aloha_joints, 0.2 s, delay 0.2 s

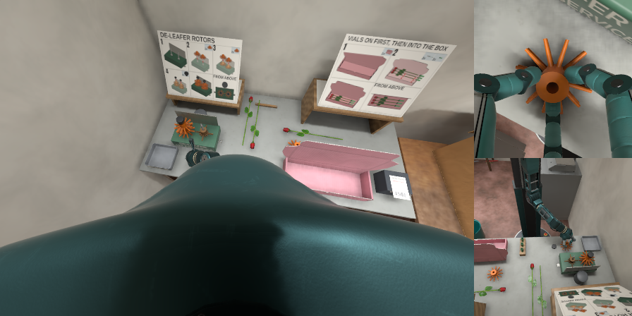R joints -22 -4 93 45 -54 104, 408 207 41, 27 16 -95, -19 -96 -22, 31, tips 0 -23 152, 20 12 153, -21 12 152. Torso joints 794. Base. Camera 87 -1 863, 38 -1 -93, -2 -100 0
[-0.380, -0.068, 1.620, 0.777, -0.940, 1.815, 0.21, 0.000, -0.023, 0.152, 0.020, 0.012, 0.153, -0.021, 0.012, 0.152, 0.794, 0.000, 0.000, 0.000]

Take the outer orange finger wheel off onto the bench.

[-0.380, -0.068, 1.618, 0.778, -0.939, 1.814, 0.25, 0.000, -0.026, 0.152, 0.022, 0.013, 0.153, -0.024, 0.014, 0.152, 0.794, 0.000, 0.000, 0.000]
